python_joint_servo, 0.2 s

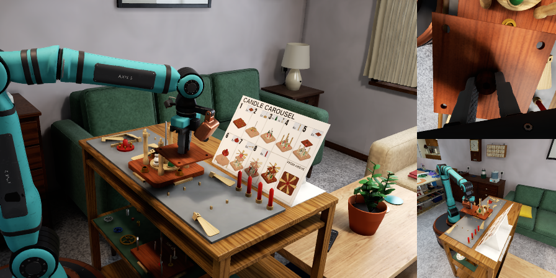R joints 23 -10 109 4 82 45, 516 -177 170, 0 7 -100, 93 36 2, 24. Base. Camera -205 -1133 675, 61 70 -36, 77 -64 4
arm.servo_j([0.399, -0.169, 1.911, 0.064, 1.427, 0.794])
arm.gripper.move(0.024)
base.move(0.000, 0.000, 0.000)

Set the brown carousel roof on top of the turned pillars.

arm.servo_j([0.290, -0.181, 1.821, 0.037, 1.511, 0.915])
arm.gripper.move(0.011)
